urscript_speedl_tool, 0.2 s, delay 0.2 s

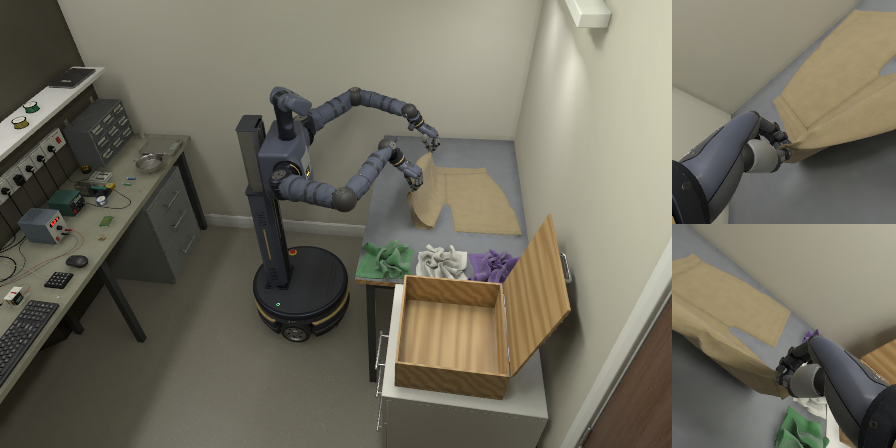R 236 1299 1670, 0 100 0, 98 1 -19, 0, tips 15 47 123, 22 59 125, 5 56 125, -12 53 122, -28 55 109. L 367 1385 2064, 0 100 0, -98 0 19, 0, tips 16 -49 122, 21 -63 126, 5 -62 123, -13 -59 122, -28 -61 109. Base. Camera 1517, -4 67 74, 100 7 0

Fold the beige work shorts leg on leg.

speedl(in_tool([0.004, 0.120, -0.056, 0.00, 0.00, 0.00]), a=5) # right
rq_move(255) # right
set_thumb([0.000, 0.000, 0.000]) # right
set_index([0.000, 0.000, 0.000]) # right
set_middle([0.000, 0.000, 0.000]) # right
set_ring([0.000, 0.000, 0.000]) # right
set_little([0.000, 0.000, 0.000]) # right
speedl(in_tool([-0.001, -0.070, -0.031, 0.00, 0.00, 0.00]), a=5) # left
rq_move(255) # left
set_thumb([0.000, 0.000, 0.000]) # left
set_index([0.000, 0.000, 0.000]) # left
set_middle([0.000, 0.000, 0.000]) # left
set_ring([0.000, 0.000, 0.000]) # left
set_little([0.000, 0.000, 0.000]) # left
set_base([0.000, 0.000, 0.00])
